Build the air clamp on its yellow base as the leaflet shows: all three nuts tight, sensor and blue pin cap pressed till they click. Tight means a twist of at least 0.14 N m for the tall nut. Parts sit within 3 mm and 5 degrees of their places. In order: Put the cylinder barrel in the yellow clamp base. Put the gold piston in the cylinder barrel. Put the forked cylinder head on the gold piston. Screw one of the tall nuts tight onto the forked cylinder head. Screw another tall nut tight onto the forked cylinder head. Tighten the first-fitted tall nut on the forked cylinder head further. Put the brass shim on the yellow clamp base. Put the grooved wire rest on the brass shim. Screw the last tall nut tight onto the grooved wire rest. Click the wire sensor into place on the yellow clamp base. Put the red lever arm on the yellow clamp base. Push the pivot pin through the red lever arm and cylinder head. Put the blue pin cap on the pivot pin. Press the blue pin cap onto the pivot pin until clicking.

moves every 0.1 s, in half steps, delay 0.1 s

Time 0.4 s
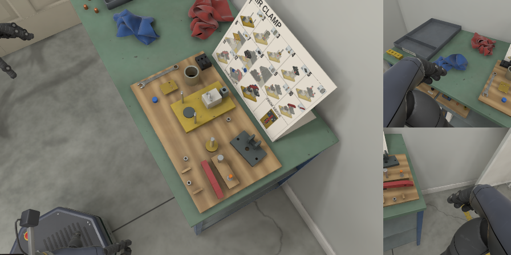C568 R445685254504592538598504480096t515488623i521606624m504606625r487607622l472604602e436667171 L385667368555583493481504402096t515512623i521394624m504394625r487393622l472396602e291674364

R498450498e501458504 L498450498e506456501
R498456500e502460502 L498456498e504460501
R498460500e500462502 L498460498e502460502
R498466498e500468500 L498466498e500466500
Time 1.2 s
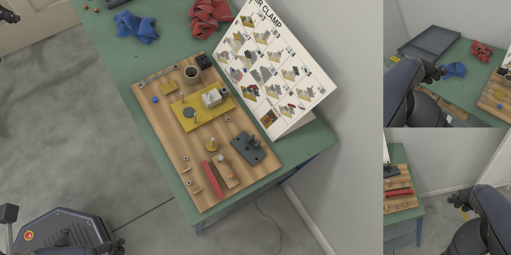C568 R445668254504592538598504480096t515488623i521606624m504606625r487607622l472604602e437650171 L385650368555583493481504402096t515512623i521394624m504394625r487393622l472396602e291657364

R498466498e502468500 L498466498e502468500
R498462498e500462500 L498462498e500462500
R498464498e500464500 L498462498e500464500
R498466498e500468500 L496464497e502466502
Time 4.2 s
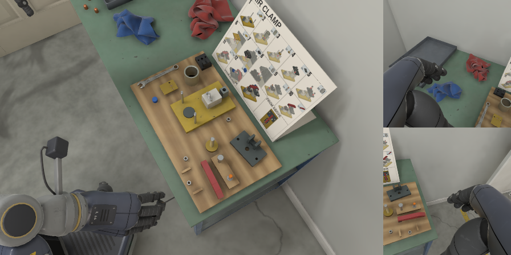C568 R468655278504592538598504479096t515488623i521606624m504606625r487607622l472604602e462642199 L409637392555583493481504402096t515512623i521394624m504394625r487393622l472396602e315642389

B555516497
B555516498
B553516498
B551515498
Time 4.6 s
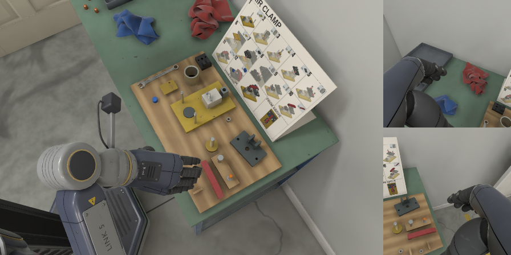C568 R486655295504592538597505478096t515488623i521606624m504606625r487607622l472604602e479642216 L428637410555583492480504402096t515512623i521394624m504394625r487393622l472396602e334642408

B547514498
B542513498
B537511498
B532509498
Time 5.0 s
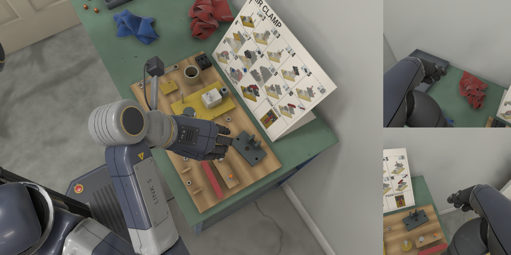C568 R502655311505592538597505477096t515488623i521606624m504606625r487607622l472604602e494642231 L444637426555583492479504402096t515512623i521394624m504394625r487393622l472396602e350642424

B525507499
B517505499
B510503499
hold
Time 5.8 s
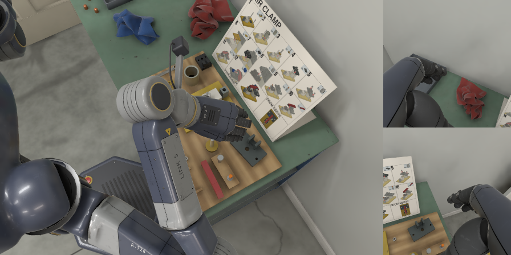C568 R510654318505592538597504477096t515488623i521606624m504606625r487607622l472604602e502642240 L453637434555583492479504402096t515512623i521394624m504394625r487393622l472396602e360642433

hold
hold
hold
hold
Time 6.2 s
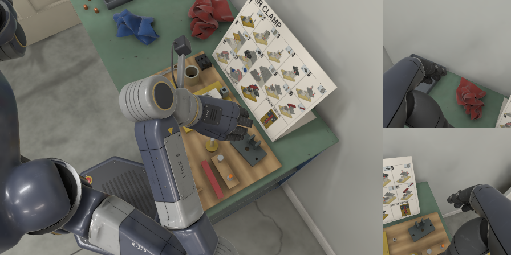C568 R511655319505592538597505477096t515488623i521606624m504606625r487607622l472604602e502642240 L454637434555583491478504402096t515512623i521394624m504394625r487393622l472396602e360642433

R496498497
hold
R500500498 Lr500504501
Li501500500m501500500r500524499l501512505
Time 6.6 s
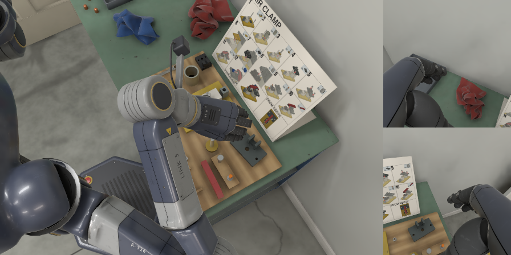C568 R510655319505592538597504477096t515488623i521606624m504606625r487607622l472604602e503642240 L454637434555583491479504402096t515512623i521394624m504394625r487393622l472396602e360642433

Li502500500m502500500r501558481l504543504
Lr502560455l507563481
Li502500500r503540449l506551456
Ll503524456
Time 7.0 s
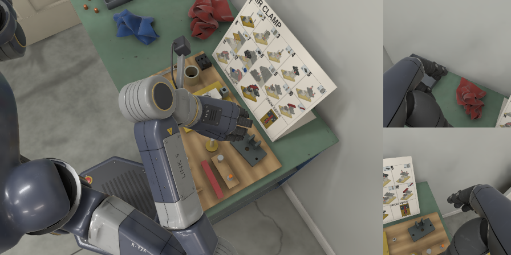C568 R511655319505592538597504477096t515488623i521606624m504606625r487607622l472604602e502642240 L454637434555583491479504402096t515512623i523395624m506394625r488448604l476438606e360642433

Ll501502474
Ll500500494
L501504496t500495501i500509501m500506500r500499496l500499497
L505518493t500488501i500515501m500512500
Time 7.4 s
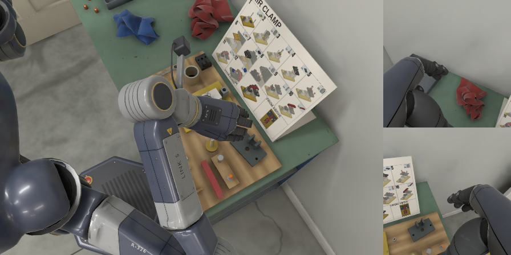C568 R511655319505592538597504477096t515488623i521606624m504606625r487607622l472604602e502642240 L454637434555583491479504402096t515512623i524395624m506394625r490461569l479461562e360642433

L511538489500502500500i500514500m500512500
L518562484498506498500t500489500i500504500m500511500
L523582481499508496500i500502500m500505500e497560496
L525590479497510496500t500497500i500502500m500501500e493568491
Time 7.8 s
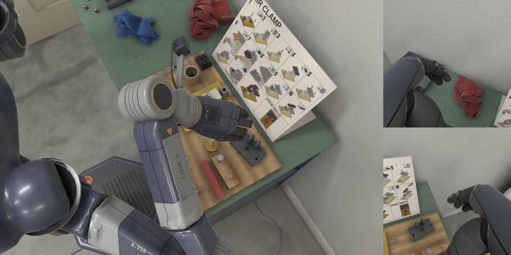C568 R511655319505592538597504477096t515488623i521606624m504606625r487607622l472604602e502642240 L457646432555583490476504403077t515500624i524410625m506407625r490460566l478461560e361649433

L525594479497512496500t500492501i500506500m500503500r500500499l501500499e496578485
L527596477497516494500t500499500i500501500m500502500r499500500e495582477
L525596479495516493500r500500501e488582470
L525594479495516493500r500500501e489580464
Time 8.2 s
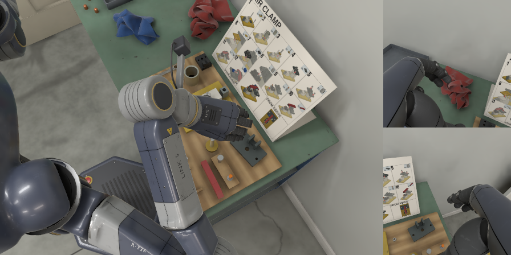C568 R511655319505592538597504477096t515488623i521606624m504606625r487607622l472604602e502642240 L463667427557580482467502406066t515493625i524413625m506411625r490460565l479461559e359665430

L527594479495518493500e489578460
L527594481495518493500e490572456
L527594481495518493500e490564456
L527594479495518493500e493554459
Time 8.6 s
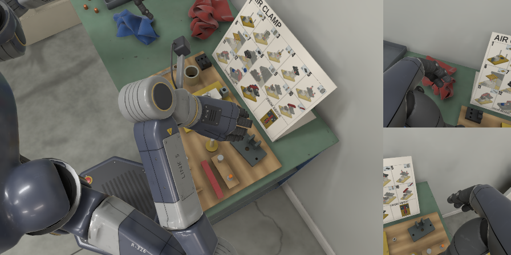C568 R511655319505592538597504477096t515488623i521606624m504606625r487607622l472604602e502642240 L470688422557576471454500411070t515496624i524411625m506411625r490460566l479461559e356682421

L527594479495518493500e495544463
L527592479497518492500e500536470
L527592479497518494500e505528478
L529594478495518493500e514520488
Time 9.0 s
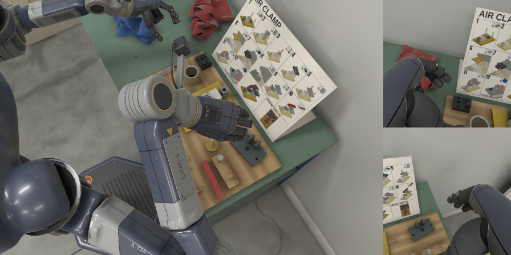C568 R511655319505592538597504477096t515488623i521606624m504606625r487607622l472604602e502642240 L476709417556572460442500419070t515496624i524411625m506411625r490460566l479461559e355693413

L531592476495516493500e521514497
L531586476497514496500
L529574478497510496500
L521554481
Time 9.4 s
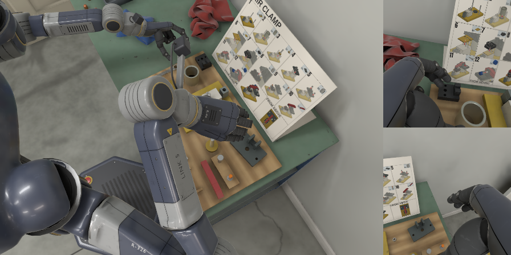C568 R511655319505592538597504477096t515488623i521606624m504606625r487607622l472604602e502642240 L483729412553568450432500427070t515496624i524411625m506411625r490460566l479461559e359696412

L512532485500502500500
L505514491
hold
hold
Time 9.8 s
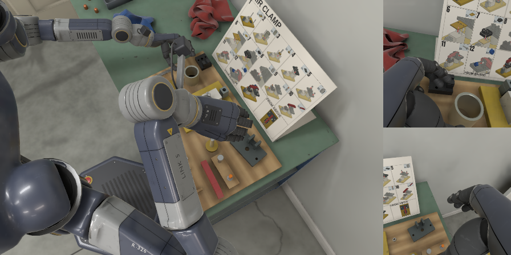C568 R511655319505592538597504477096t515488623i521606624m504606625r487607622l472604602e502642240 L487738408553567448429500429070t515496624i524411625m506411625r490460566l479461559e363698411

hold
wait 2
L498496500
hold
hold
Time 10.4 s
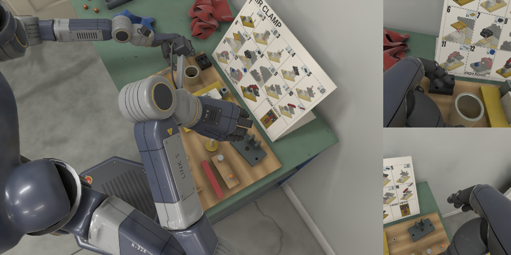C568 R511655319505592538597504477096t515488623i521606624m504606625r487607622l472604602e502642240 L487737408553567448430500429070t515496624i524411625m506411625r490460566l479461559e363698411

L508512487
L519526474500500498500
L526530469
L526530473
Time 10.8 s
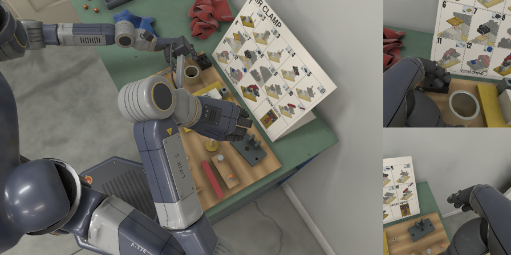C568 R511655319505592538597504477096t515488623i521606624m504606625r487607622l472604602e502642240 L490741405553567448430500429070t515496624i524411625m506411625r490460566l479461559e365701409

L521524479500498500500
L512516485
L505508493
hold
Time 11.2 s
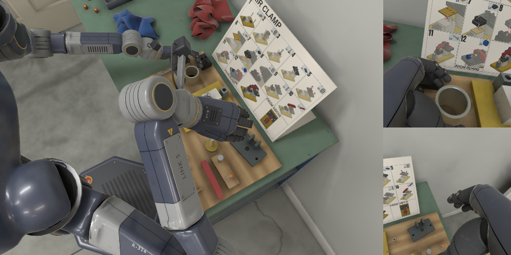C568 R511655319505592538597505477096t515488623i521606624m504606625r487607622l472604602e502642240 L494746401553567448430500428070t515496624i524411625m506411625r490460566l479461559e370706404

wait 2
Lt500494500i500505500m500505500
hold
Lt500494500i500505500m500505500
Lt500495500i500505500m501505500
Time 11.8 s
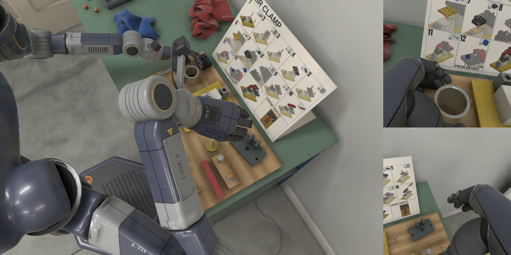C568 R511655319505592538597504477096t515488623i521606624m504606625r487607622l472604602e502642240 L494746401553567448430500428062t515492624i524415625m506414625r490460566l479461559e370706404

Lt500495500i500505500m501505500
Lt500501500i500505500m500505500
Li500505500m500505500
Li500505500m500505500
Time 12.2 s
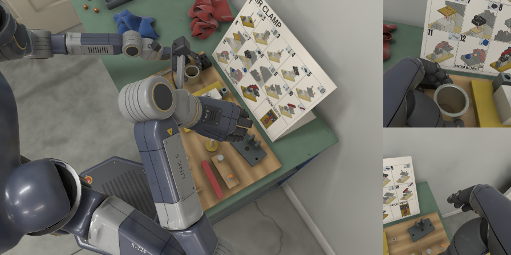C568 R511655319505592538597504477096t515488623i521606624m504606625r487607622l472604602e502642240 L494746401553567448430500428053t515488624i524420625m507420625r490460566l479461559e370706404

Lt500501500i500505500m500500499
Li500505500m500498500
Li500502500m500498500
Lt500490500i500503500m500505500r500500499
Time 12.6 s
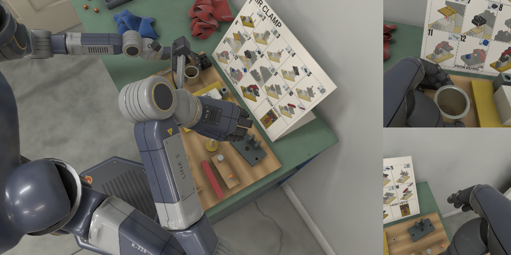C568 R511655319505592538597505477096t515488623i521606624m504606625r487607622l472604602e502642240 L494746401553567448430500428053t515491624i524426626m506421625r490460566l479461559e370706404

Lt501482498i499507498m500510498r500500497l500500498
Lt501476497i499510498m499512497
Li499511498r500500497l501500497
Lt501477496i499513497m500511497r500500497
Lr500500497l501500498
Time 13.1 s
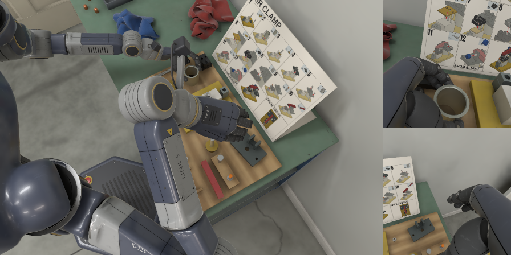C568 R511655319505592538597504477096t515488623i521606624m504606625r487607622l472604602e502642240 L494746401553567448430500428047t515487624i524426625m506424625r490460563l479461557e370706404

Lr500500497l500500498
hold
L498488500i498512498r500500497l500500498
L498468498
L499442496t503477497r500499498l500499498e498490512
